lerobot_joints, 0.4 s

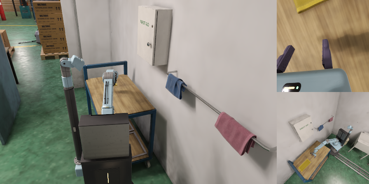R joints 3 53 -4 64 6 31 154, 829 -47 894, 61 2 -79, 6 -100 3, 72. Torso joints 427. Base. Camera -996 -64 1794, 87 -12 -48, -12 -99 3
{"j1.pos": 2.6, "j2.pos": 52.6, "j3.pos": -3.8, "j4.pos": 63.7, "j5.pos": 6.3, "j6.pos": 31.0, "j7.pos": 153.7, "grip.pos": 100, "t1.pos": 427.5, "forward.pos": 0.0, "left.pos": 0.0, "turn_left.pos": 0.0}

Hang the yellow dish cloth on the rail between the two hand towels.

{"j1.pos": 0.6, "j2.pos": 65.9, "j3.pos": -2.8, "j4.pos": 43.5, "j5.pos": 8.7, "j6.pos": 27.9, "j7.pos": 153.6, "grip.pos": 100, "t1.pos": 427.5, "forward.pos": 0.0, "left.pos": 0.0, "turn_left.pos": 0.0}
